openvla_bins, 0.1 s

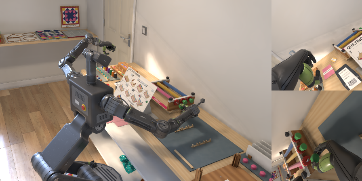R 341 120 1996, -49 -36 79, 43 69 58, 25, tips 15 27 124, 24 67 125, 6 68 125, -10 43 56, -22 42 51. L -203 -303 2230, 32 76 57, -84 50 -19, 16, tips 17 -26 107, 17 -69 108, 6 -44 74, -10 -40 66, -22 -39 60. Base. Camera 1857, 6 -90 -44

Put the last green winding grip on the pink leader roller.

127 127 129 131 128 129 28 128 128 128 128 128 128 128 128 128 128 128 128 128 128 128 128 128 128 128 128 128 42 128 128 128 128 128 128 128 128 128 128 128 128 128 128 128 128 128 128
